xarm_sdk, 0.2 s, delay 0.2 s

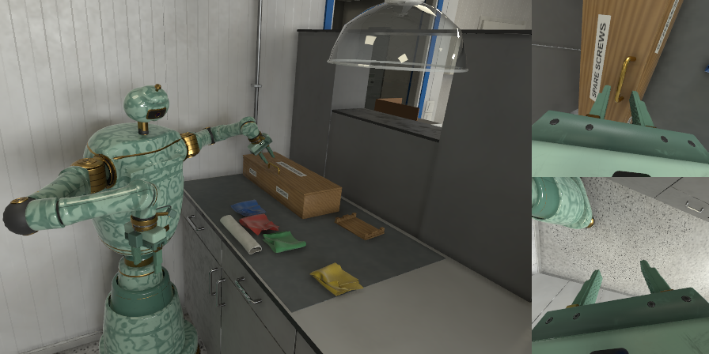R 424 -342 1040, -1 0 -100, 100 -1 -1, 68. L 299 589 1096, 30 49 -81, -42 -70 -58, 35. Base. Camera 1125 -976 1644, -44 83 -34, 87 49 5
right.set_servo_cartesian([424.4, -342.0, 1040.2, -179.7, -0.1, 89.5])
right.set_gripper_position(528)
left.set_servo_cartesian([299.0, 588.6, 1096.3, -144.5, -0.2, -31.4])
left.set_gripper_position(269)
base.move(0.0, 0.0, 0.0)

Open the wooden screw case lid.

right.set_servo_cartesian([424.4, -342.2, 1040.1, -179.6, -0.1, 89.5])
left.set_servo_cartesian([303.1, 593.8, 1088.5, -144.5, -0.1, -31.5])
left.set_gripper_position(245)
base.move(0.0, 0.1, 0.0)
